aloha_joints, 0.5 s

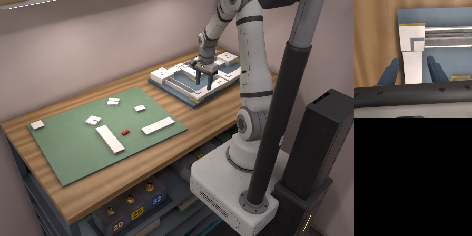R joints 25 26 115 0 39 58, 485 -197 961, 0 0 -100, 99 13 0, 54. Torso joints 533. Base. Camera -367 762 1744, 58 -54 -61, -66 -75 4
[0.432, 0.447, 2.012, -0.004, 0.686, 1.014, 0.49, 0.533, 0.000, 0.000, 0.000]

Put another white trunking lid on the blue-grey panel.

[0.108, 0.365, 2.138, 0.003, 0.645, 0.938, 0.49, 0.532, 0.000, 0.000, 0.000]
